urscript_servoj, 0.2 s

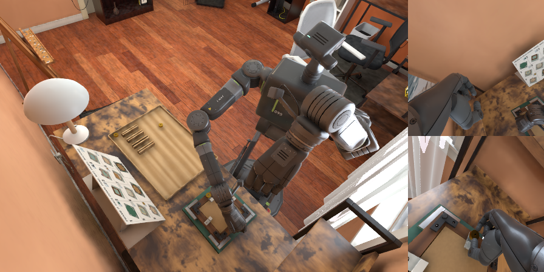R joints 70 17 -90 71 90 -45 -30, 501 42 56, 0 0 -100, 22 98 0, 10, tips 17 29 107, 18 63 108, 7 45 67, -10 42 59, -22 40 54. L joints 121 -1 -56 33 65 -98 18, 580 34 621, 0 0 -100, -97 25 0, 6, tips 17 -32 106, 18 -62 108, 6 -43 74, -10 -41 66, -22 -39 59. Torso joints 319. Base. Camera 893 35 1145, -53 -27 -81, -56 82 8
servoj([1.2163, 0.2882, -1.5656, 1.2426, 1.5656, -0.7767, -0.5235]) # right
rq_move(228) # right
set_thumb([0.017, 0.029, 0.107]) # right
set_index([0.018, 0.063, 0.108]) # right
set_middle([0.007, 0.045, 0.067]) # right
set_ring([-0.010, 0.042, 0.059]) # right
set_little([-0.022, 0.040, 0.054]) # right
servoj([2.1199, -0.0173, -0.9727, 0.5681, 1.1299, -1.7140, 0.3088]) # left
rq_move(240) # left
set_thumb([0.017, -0.032, 0.106]) # left
set_index([0.018, -0.062, 0.108]) # left
set_middle([0.006, -0.043, 0.074]) # left
set_ring([-0.010, -0.041, 0.066]) # left
set_little([-0.022, -0.039, 0.059]) # left
set_torso([0.319])
set_base([0.000, 0.000, 0.0000])

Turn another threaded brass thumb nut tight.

servoj([1.2128, 0.3327, -1.6097, 1.3931, 1.1799, -0.7031, 0.0972]) # right
rq_move(255) # right
set_thumb([0.018, 0.037, 0.104]) # right
set_index([0.019, 0.055, 0.105]) # right
set_middle([0.007, 0.045, 0.066]) # right
set_little([-0.021, 0.040, 0.054]) # right
servoj([2.1197, -0.0182, -0.9732, 0.5653, 1.1294, -1.7124, 0.3074]) # left
set_thumb([0.017, -0.032, 0.107]) # left
set_index([0.017, -0.062, 0.108]) # left
set_little([-0.021, -0.039, 0.059]) # left
